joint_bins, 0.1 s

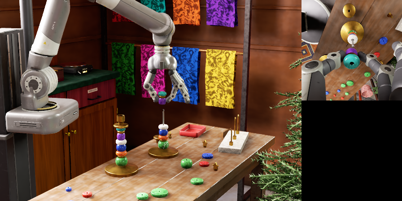R joints -5 12 8 107 -22 72 -15, 533 105 237, 1 0 -100, 99 17 1, 24, tips 0 -25 175, 30 98 175, 0 22 178, -30 99 175. Torso joints 733. Camera 934 -1740 669, -23 95 -23, 97 24 0

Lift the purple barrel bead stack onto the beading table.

131 125 126 137 132 119 130 15 128 128 128 128 127 128 128 128 128 128 126 129 128
